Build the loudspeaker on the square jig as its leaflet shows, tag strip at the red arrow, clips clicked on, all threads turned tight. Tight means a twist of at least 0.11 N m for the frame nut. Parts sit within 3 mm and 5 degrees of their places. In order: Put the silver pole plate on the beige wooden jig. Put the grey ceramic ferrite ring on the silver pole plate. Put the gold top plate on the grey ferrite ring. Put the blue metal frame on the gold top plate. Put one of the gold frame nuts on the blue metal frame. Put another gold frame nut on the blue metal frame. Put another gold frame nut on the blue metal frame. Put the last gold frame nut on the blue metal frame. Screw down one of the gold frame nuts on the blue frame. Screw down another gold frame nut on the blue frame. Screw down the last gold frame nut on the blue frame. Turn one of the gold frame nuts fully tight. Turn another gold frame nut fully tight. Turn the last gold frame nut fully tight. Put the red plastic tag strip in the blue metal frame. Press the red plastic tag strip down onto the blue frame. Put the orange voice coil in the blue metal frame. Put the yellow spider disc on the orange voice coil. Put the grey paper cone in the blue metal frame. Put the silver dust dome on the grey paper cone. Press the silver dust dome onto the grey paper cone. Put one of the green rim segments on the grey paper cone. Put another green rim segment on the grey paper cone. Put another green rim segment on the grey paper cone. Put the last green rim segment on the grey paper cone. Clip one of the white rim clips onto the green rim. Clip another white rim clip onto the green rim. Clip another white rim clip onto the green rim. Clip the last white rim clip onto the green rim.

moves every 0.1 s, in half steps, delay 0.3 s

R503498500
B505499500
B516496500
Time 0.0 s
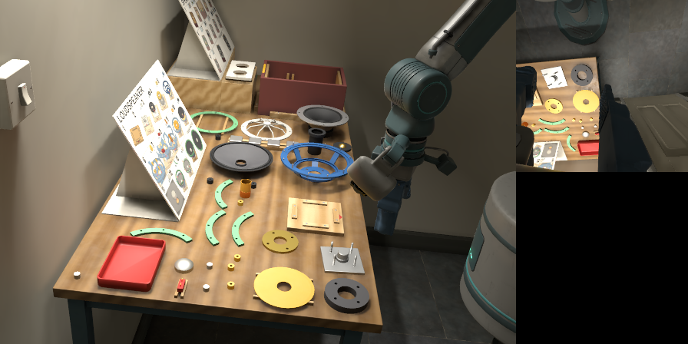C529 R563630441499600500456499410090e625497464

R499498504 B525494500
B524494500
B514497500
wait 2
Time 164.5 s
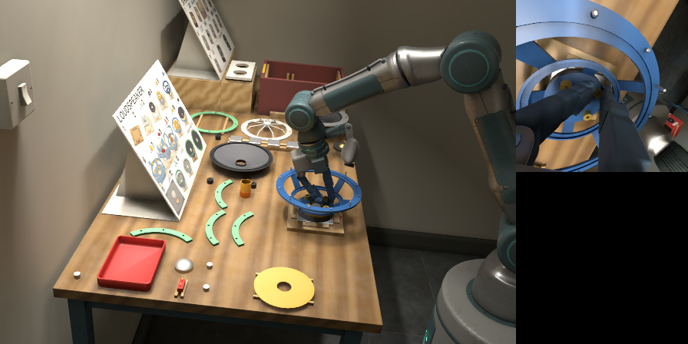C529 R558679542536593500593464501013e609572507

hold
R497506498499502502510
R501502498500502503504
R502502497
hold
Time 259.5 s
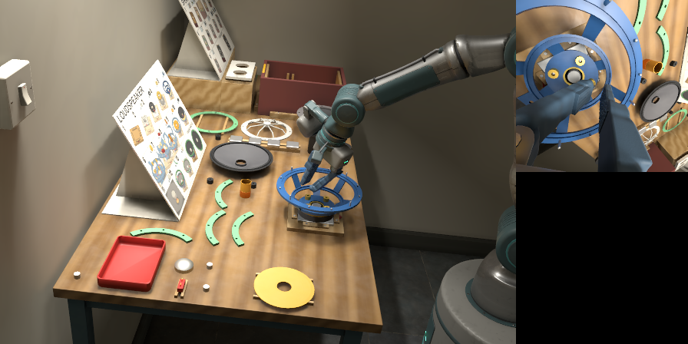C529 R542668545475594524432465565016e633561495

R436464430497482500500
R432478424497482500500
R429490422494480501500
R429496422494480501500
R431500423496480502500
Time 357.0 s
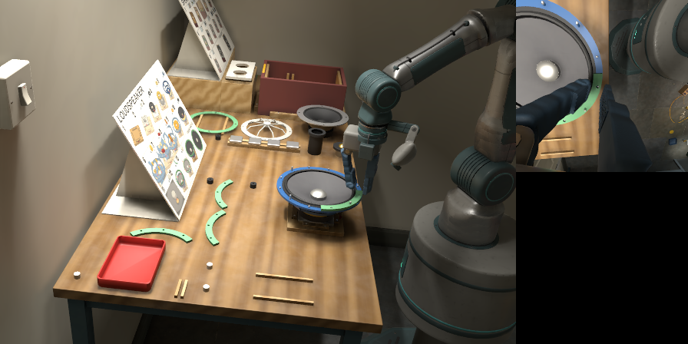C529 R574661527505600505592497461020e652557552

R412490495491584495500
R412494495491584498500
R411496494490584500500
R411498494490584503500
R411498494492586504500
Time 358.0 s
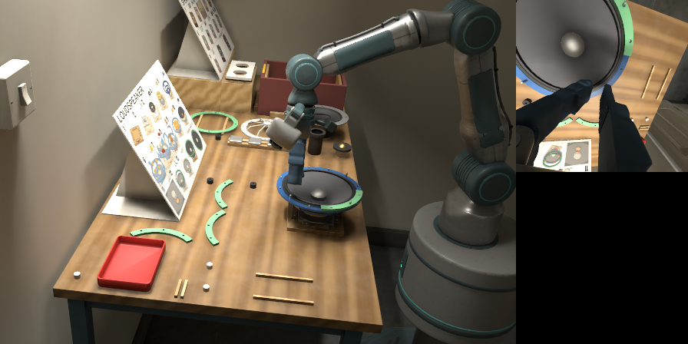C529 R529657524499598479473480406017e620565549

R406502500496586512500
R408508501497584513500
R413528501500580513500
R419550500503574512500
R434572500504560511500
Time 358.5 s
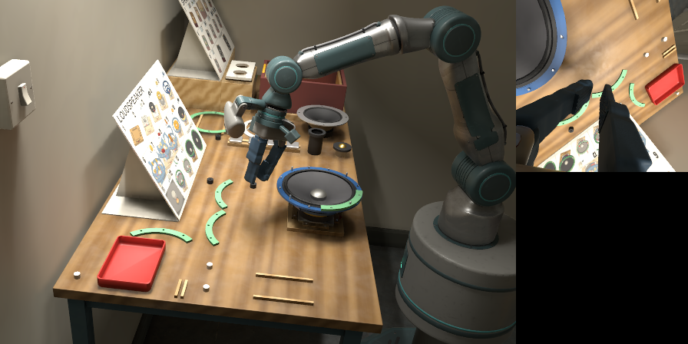C529 R503657524476596483416471454017e610570547

R453584502504546508500
R469580501502534507500
R477566500502524507500
R490536500502512504500
R500510500
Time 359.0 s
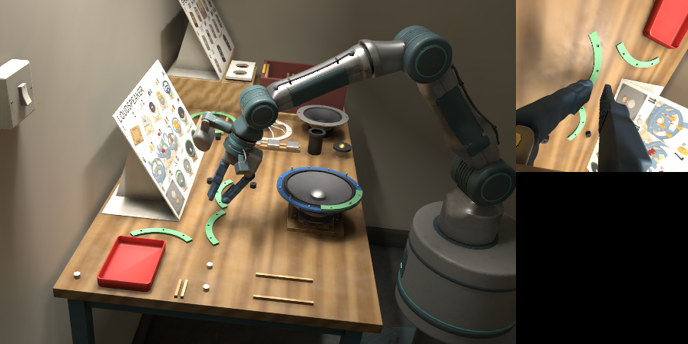C529 R483673524465594503407465511017e594581541

hold
hold
R503508500502500501500
R504518498
R504520498502498501500
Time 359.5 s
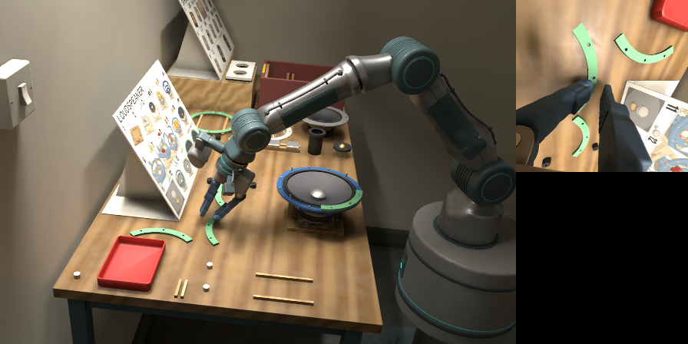C529 R480683524463593508410462522017e590585538

R504516501
R504510501
R504506501
R503504500
R503502500499500502496
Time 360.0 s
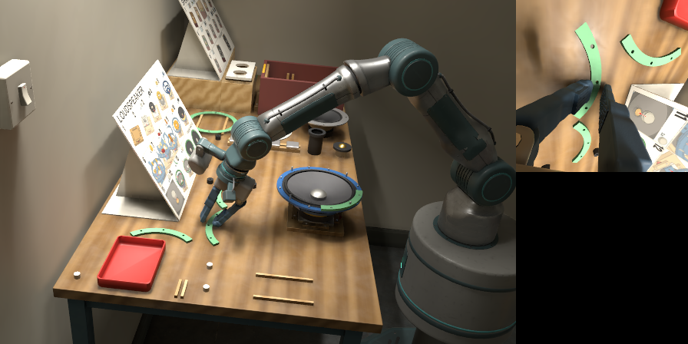C529 R480687524463592509410461520017e589586538

R504504501
R506504499500502500500
R516504492
R530504481500504500500
R547504466
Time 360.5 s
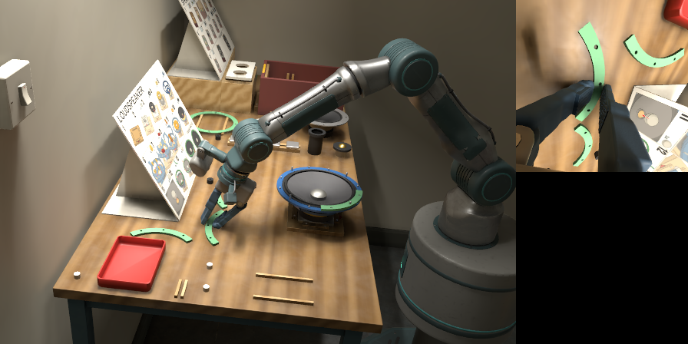C529 R481688524462592508410461521013e589586538

R558504459
R563504455501496498500
R566504455501492498500
R567504456500486500500
R569504457500482500500
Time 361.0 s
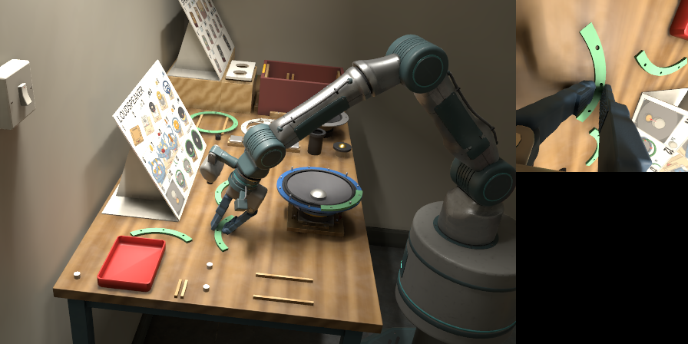C529 R489688518462592509411461523013e593583535

R571506461500478500500
R571506461500474500500
R571506464501472498500
R574508464501468498500
R576508468501466498500
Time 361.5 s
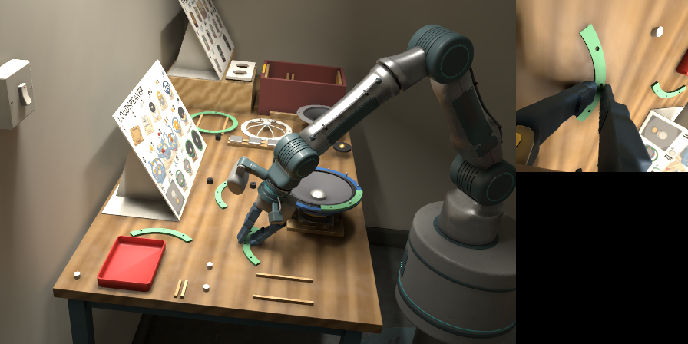C529 R506688506461592504409461510012e604575532

R577510469500464497500
R575508472501464496500
R575508472501462496500
R574510474501462496500
R573510478501462496500
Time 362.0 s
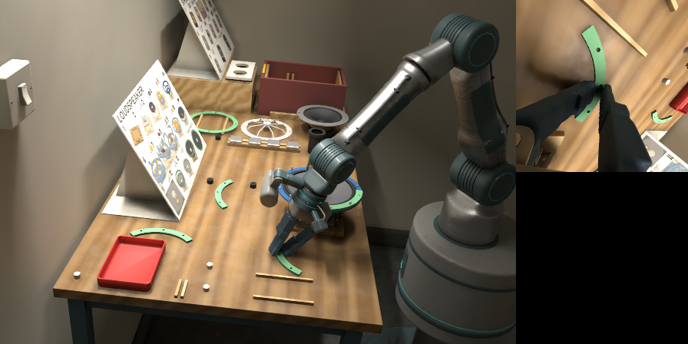C529 R524688497460591493410460483012e616569533

R572510480500462497500
R572510483500462497500
R569510486500462497500
R568510487500462497500
R570510489500462497500
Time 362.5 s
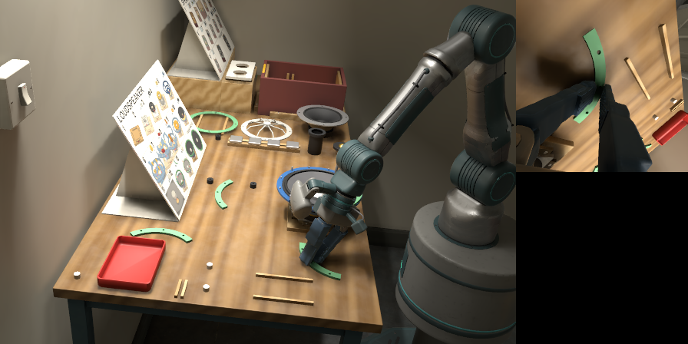C529 R541688490465592481421460453012e625564536

R569510490500462497500
R566510493500462497500
R564510496498462496500
R558510500499464494500
R552510502501470496500
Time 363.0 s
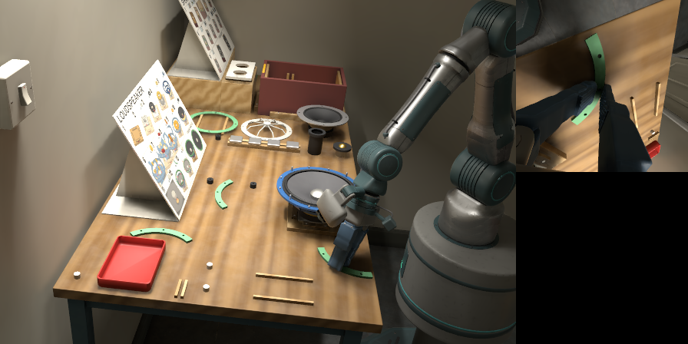C529 R557688487473592471442461429012e632562539

R533510500500482497500
hold
R510510500
hold
R510510500
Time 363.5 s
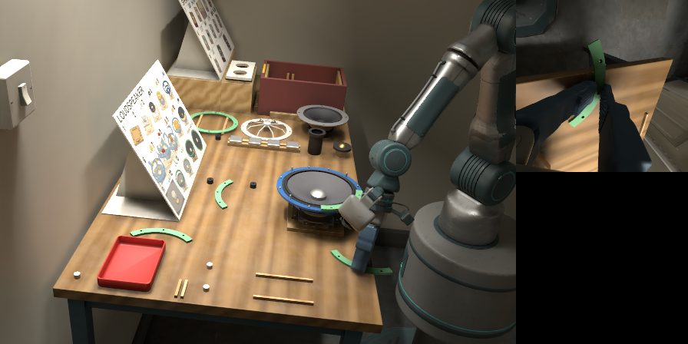C529 R569688486483592465463461416011e637560542

R520510500
R528510499
R526506500
R514504501501500498508
R507502501
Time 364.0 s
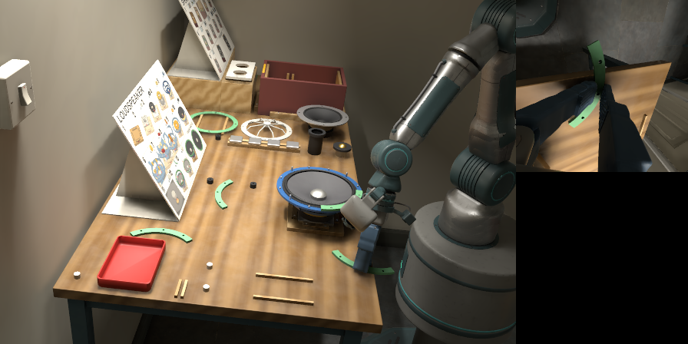C529 R570688486483592465463461416010e637560542

R506502499498500499500
hold
hold
hold
hold
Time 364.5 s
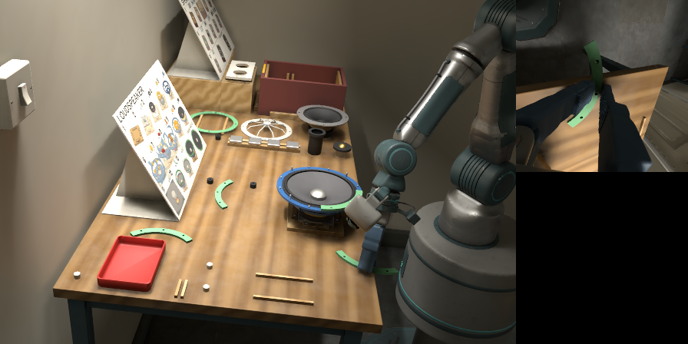C529 R572688486484592465463462416014e639560543

R506502502
R506498502500498500510
R510492500504494498500
R514486501510490497500
R518486499516484495500
R521494499521478493500
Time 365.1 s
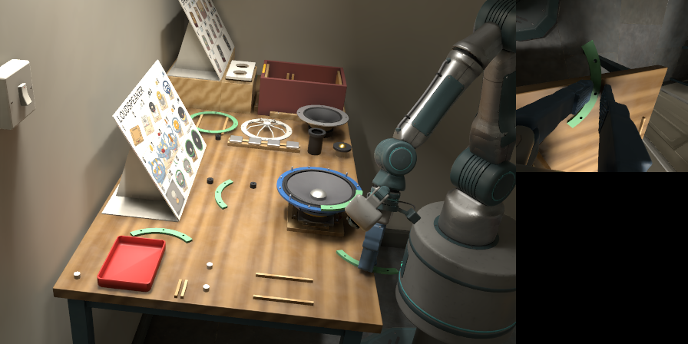C529 R573687486485593465463462415019e639560543

R523500500522476494500
R524500498522476494500
R526498500524476496500
R524502498524476496500
R524502498522478497500
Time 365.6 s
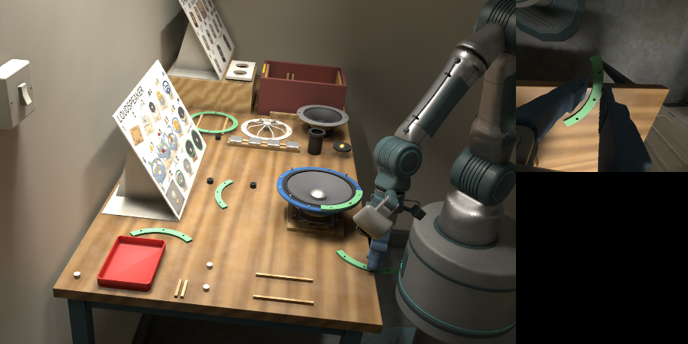C529 R578686486494598480478479405025e639560541

R520500500521480499500
R514498501513486500500
hold
hold
hold
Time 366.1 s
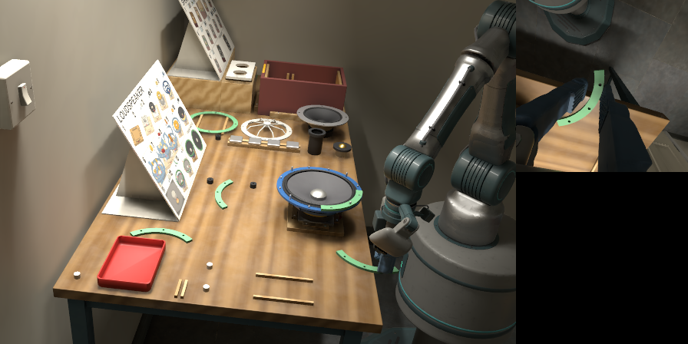C529 R583687485499600500498500400025e637561535

R507500498498492499500
R509504495498486499500
R508510496498490499500
R503514500
R502516501
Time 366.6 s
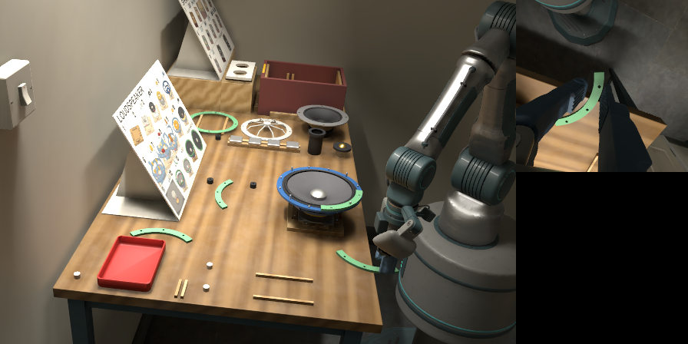C529 R584687485500600500503500400025e637561535

R503514502
R503510502
R502506504
hold
hold
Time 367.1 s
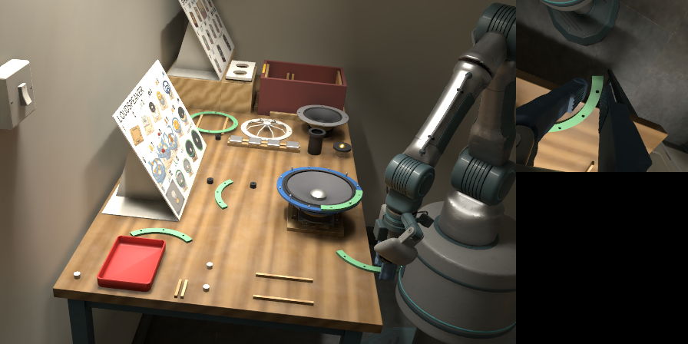C529 R585691484500600499506499400025e635562533

R502496501500500500488
hold
hold
R503498502
hold
hold
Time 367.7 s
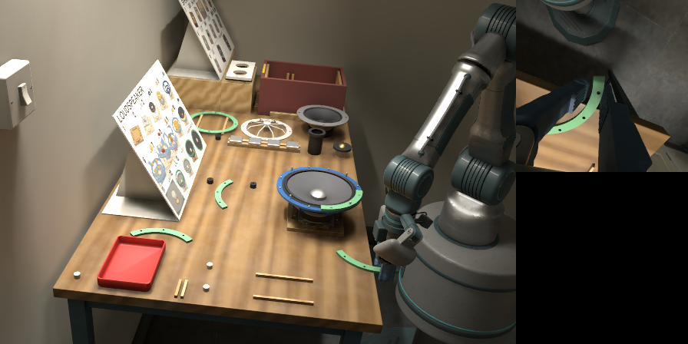C529 R584692485500600499506499400016e635562532

R502496501
R502486501
R503476500
R502470501
R497472500
R480478502
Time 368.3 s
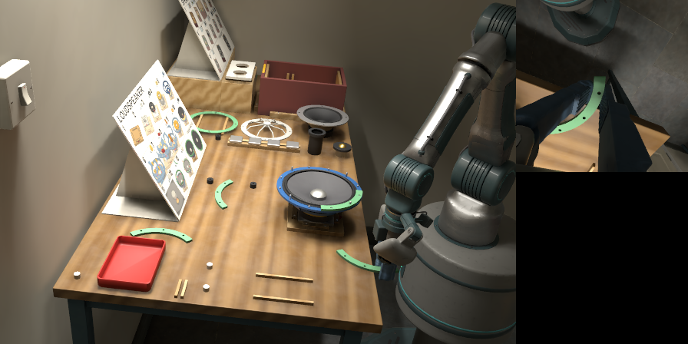C529 R584691485500600499506499400016e635562533

R465484503
R458488505
R461490505
R478494503
hold
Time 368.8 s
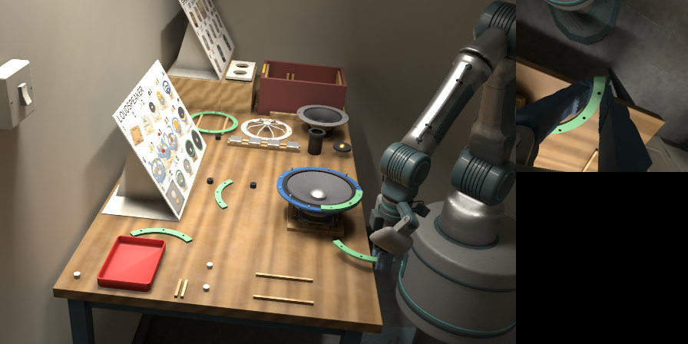C529 R580685485501600499506499400016e636561535

hold
hold
R502466501
R502434501
R500410503500502500500
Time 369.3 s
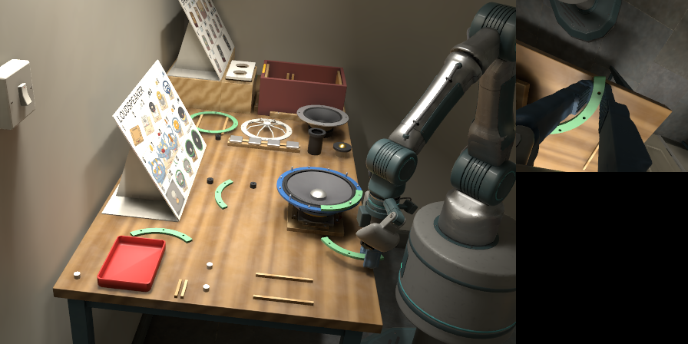C529 R575684486500600500506499400016e633562534

R495404509500508500500
R481410528500526500500
R463426547500546500500
R447456565501562498500
R439480574503572500500
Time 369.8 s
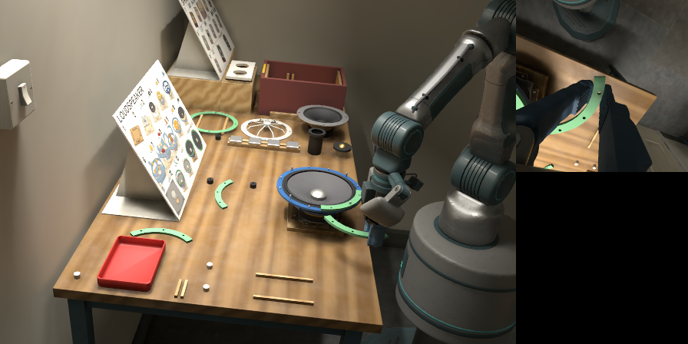C529 R574667487500600499503499400016e640560540

R436494579503578500500
R436496582503578502500
R436500582503578502500
R436500582503578502500
R436500582502578501500
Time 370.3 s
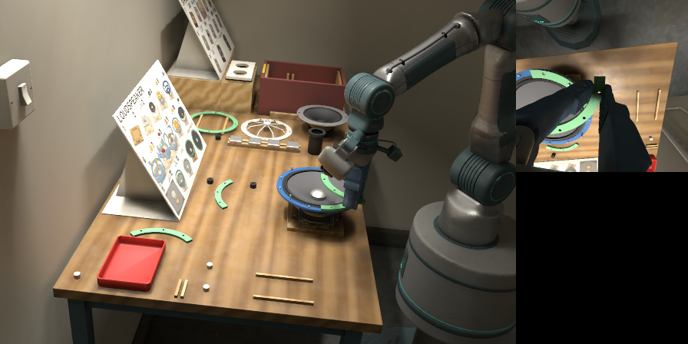C529 R560656504501600498448499415016e639559545

R436498582502578501500
R434498581502578501500
R434500581504578501500
R437508580504578501500
R441516576502574501500
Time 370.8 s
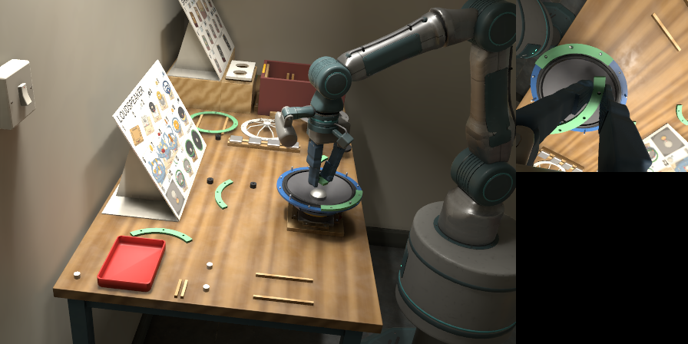C529 R542656526500600498404500471016e630561547

R454530558502556501500
R472542536502534501500
R488530516502516501500
hold
hold
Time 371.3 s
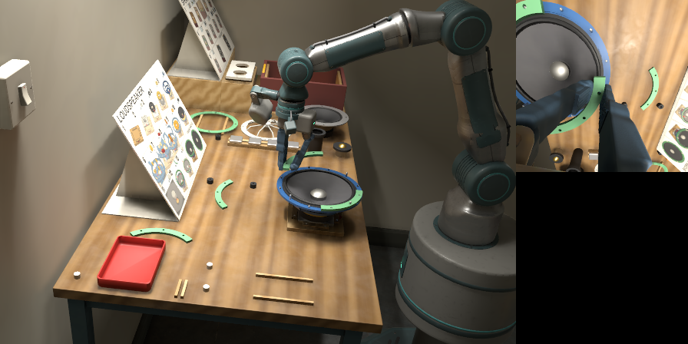C529 R526660545500600499407501537016e616566552

hold
R503504502
R505510504
R503508502
R503504500
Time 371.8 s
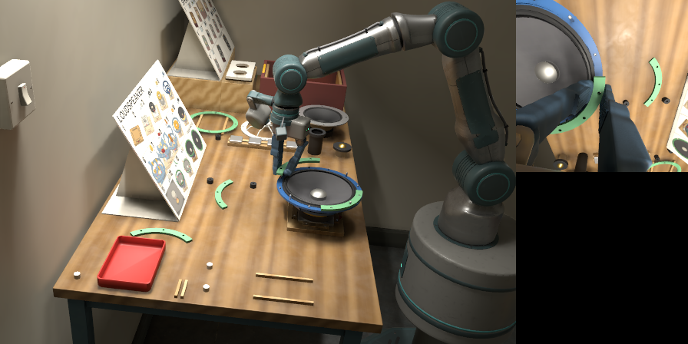C529 R524664547500600500410500543016e614567552

R503504500
R503504500500498500500
R503502500499496502500
R503498500498494503500
R504496501496496505500
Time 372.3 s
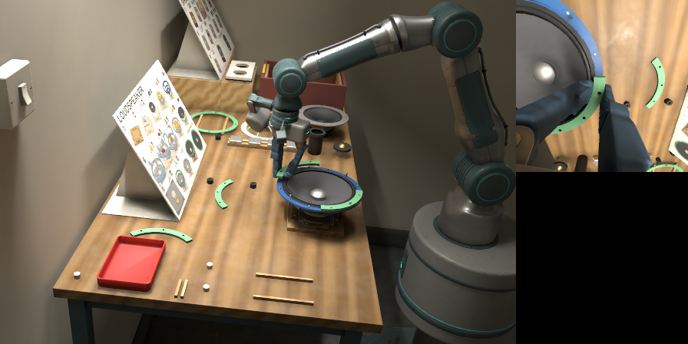C529 R524666548500600500410500543016e613567552

R504496501495498506500
R503498500494498508500
R503498500495500506500
hold
hold
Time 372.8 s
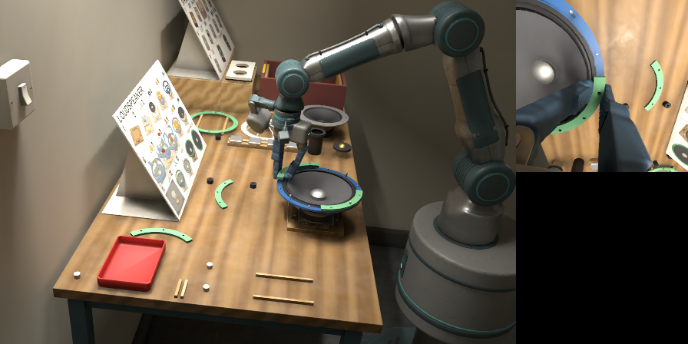C529 R524667547497600497408498540016e615567553

R503498502500500500510
R502498501499500502505
hold
hold
R503500500
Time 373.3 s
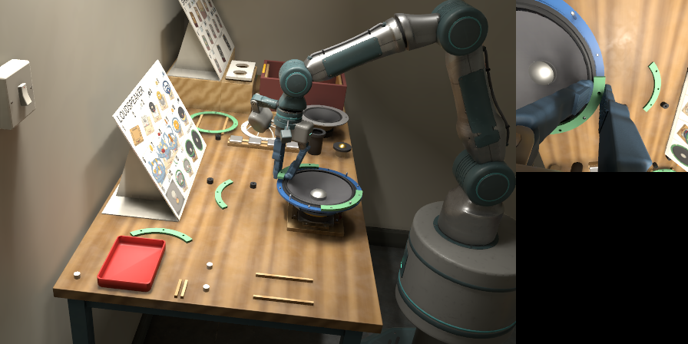C529 R524666547494600495408497540016e616566553

hold
R502496501
R500494503
R499488502
R502474501
R502464501
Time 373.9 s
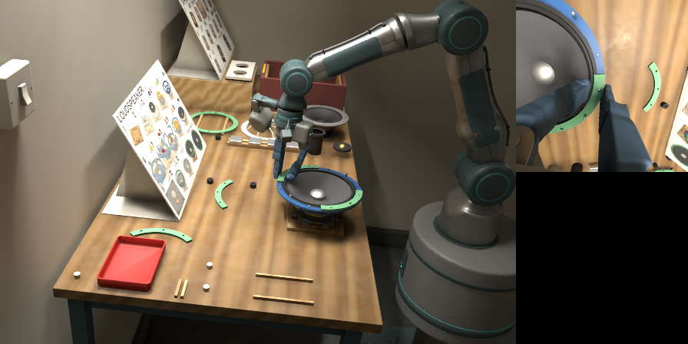C529 R524666547494600495408496540021e617566553

R502472501
hold
hold
hold
R472498516505500506497
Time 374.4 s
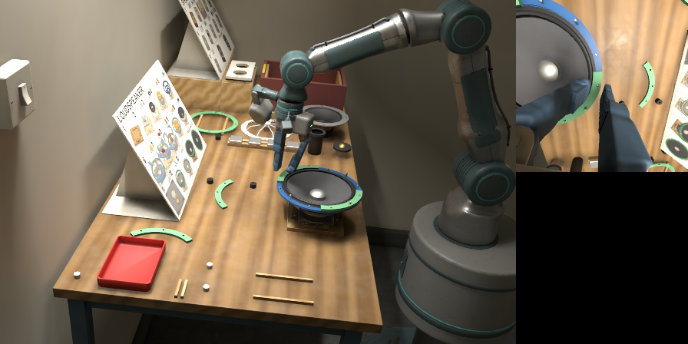C529 R524661547493600495408496540021e618565553

R441498533510500513500
R416498546514500518500
R405500550514500521500
R405514550514500524500
R411534550514500524500
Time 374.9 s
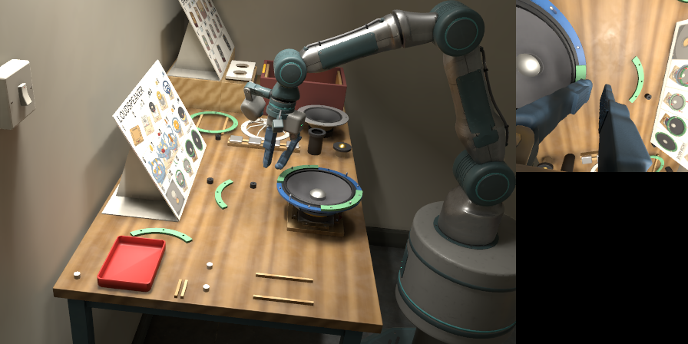C529 R515661552488599500409489540018e615567553

R424558542512498520500
R437578535511498516500
R451578527507500513500
R464566520506500512500
R481536511
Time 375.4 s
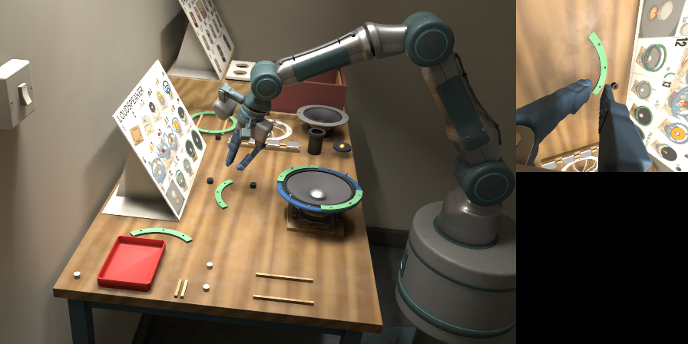C529 R492671564471595511412469536018e601574555

hold
R503496500
hold
hold
hold
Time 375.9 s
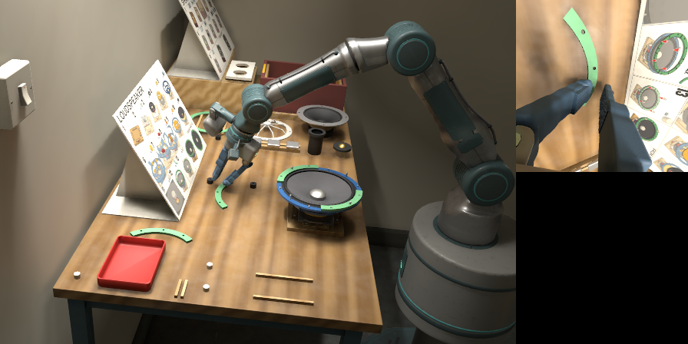C529 R485682568465593514414462535018e593581556

R503508500
R502518497502498501500
R502522497
R503516500
R504510501
R504506501
